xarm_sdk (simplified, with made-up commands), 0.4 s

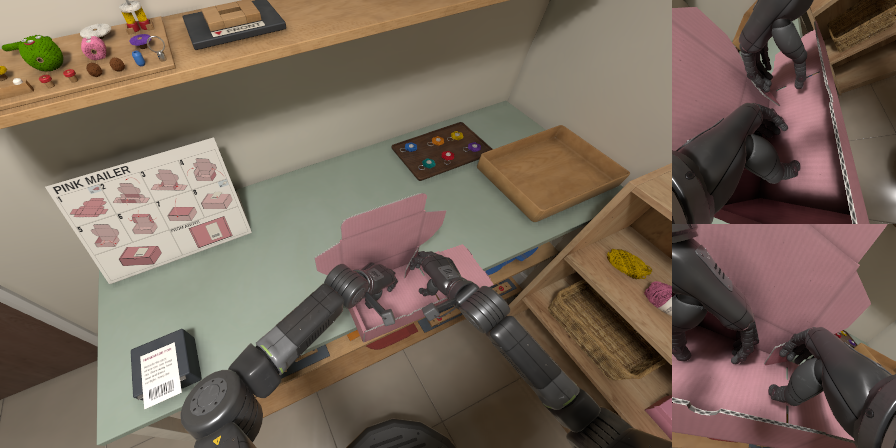R 494 -154 867, 33 16 -93, 94 -5 32, 49, tips 15 14 125, 21 78 125, 4 79 126, -12 79 121, -28 82 110. L 490 -45 837, 1 -1 -100, -47 88 -1, 54, tips 17 -13 124, 21 -82 125, 4 -84 125, -12 -85 122, -28 -87 109. Base. Camera 169 130 1640, 58 -13 -80, -28 -96 -4
right.set_servo_cartesian([494.3, -153.9, 866.7, 160.9, -9.5, 90.2])
right.set_gripper_position(437)
right.move_thumb(14.9, 14.0, 124.5)
right.move_index(20.9, 77.5, 125.4)
right.move_middle(3.9, 79.2, 125.6)
right.move_ring(-12.1, 79.3, 121.3)
right.move_little(-27.7, 81.8, 109.7)
left.set_servo_cartesian([490.0, -45.5, 836.9, -179.5, 0.1, -151.9])
left.set_gripper_position(480)
left.move_thumb(16.5, -13.4, 123.6)
left.move_index(21.5, -81.7, 125.2)
left.move_middle(4.1, -83.6, 124.9)
left.move_ring(-12.1, -85.0, 121.7)
left.move_little(-27.5, -86.8, 109.0)
base.move(0.0, 0.0, 0.0)

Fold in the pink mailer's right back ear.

right.set_servo_cartesian([477.4, -202.4, 878.1, 170.6, -9.4, 89.8])
right.set_gripper_position(444)
right.move_thumb(15.5, 13.5, 124.7)
right.move_index(21.0, 79.3, 125.4)
right.move_middle(3.9, 79.8, 125.6)
right.move_ring(-12.1, 79.5, 121.3)
right.move_little(-27.7, 82.0, 109.7)
left.set_servo_cartesian([490.3, -43.0, 831.4, -179.8, 0.2, -151.8])
left.set_gripper_position(518)
left.move_thumb(14.8, -9.9, 123.8)
left.move_index(21.3, -82.5, 125.4)
left.move_middle(4.0, -83.0, 125.1)
left.move_ring(-12.1, -84.8, 121.6)
left.move_little(-28.0, -86.9, 109.0)
base.move(0.0, 0.1, 0.0)
